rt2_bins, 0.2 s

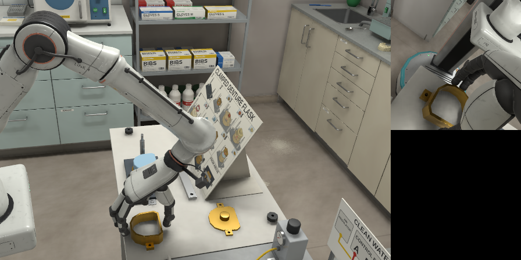R 462 -147 33, 0 1 -100, -99 17 0, 92, tips 21 9 177, 33 123 178, 9 123 178, -14 57 94, -30 56 85. Base. Camera 225 -909 824, 37 77 -52, 91 -40 6

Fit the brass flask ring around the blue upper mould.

0 128 128 126 128 128 128 82 128 128 128 128 128 128 128 128 128 128 128 128 128 128 128 128 128 128
